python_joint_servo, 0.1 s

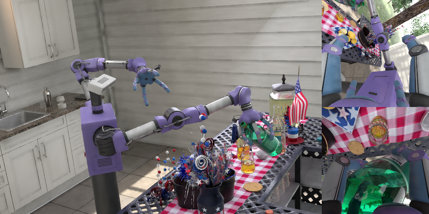R joints 96 -4 9 18 -118 52, 843 -306 208, 16 -36 -92, 96 -17 23, 92, tips 0 -41 176, 82 -8 179, -4 70 179, -35 3 177. L joints 24 140 126 8 72 -86, 361 123 471, 12 -90 -42, 32 -37 87, 195, tips 0 110 179, 110 0 179, 0 -110 179, -110 0 179. Camera -18 -2212 1056, 17 94 -28, 97 -21 -9
right.servo_j([1.672, -0.062, 0.149, 0.317, -2.051, 0.903])
right.gripper.move(0.092)
right.move_thumb(0.000, -0.041, 0.176)
right.move_index(0.082, -0.008, 0.179)
right.move_middle(-0.004, 0.070, 0.179)
right.move_ring(-0.035, 0.003, 0.177)
left.servo_j([0.421, 2.445, 2.205, 0.146, 1.250, -1.496])
left.gripper.move(0.195)
left.move_thumb(0.000, 0.110, 0.179)
left.move_index(0.110, 0.000, 0.179)
left.move_middle(0.000, -0.110, 0.179)
left.move_ring(-0.110, 0.000, 0.179)

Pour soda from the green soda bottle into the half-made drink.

right.servo_j([1.692, -0.049, 0.144, 0.405, -2.028, 1.040])
right.gripper.move(0.077)
right.move_thumb(0.000, -0.027, 0.169)
right.move_index(0.045, 0.001, 0.175)
right.move_middle(0.000, 0.046, 0.176)
right.move_ring(-0.006, 0.000, 0.161)
left.servo_j([0.425, 2.440, 2.207, 0.141, 1.248, -1.490])
